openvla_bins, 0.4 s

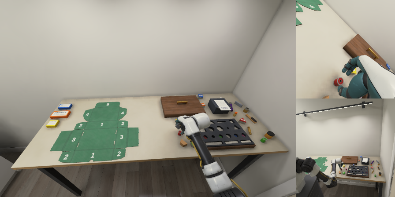R 209 200 780, 0 78 63, -26 -61 75, 36, tips 15 21 124, 24 72 125, 6 72 125, -10 40 66, -21 39 60. Base. Camera 706, 0 -77 -63

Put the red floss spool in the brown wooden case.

130 142 140 128 128 128 97 128 128 128 128 128 128 128 128 128 128 128 128 128 128 128 128 128 128
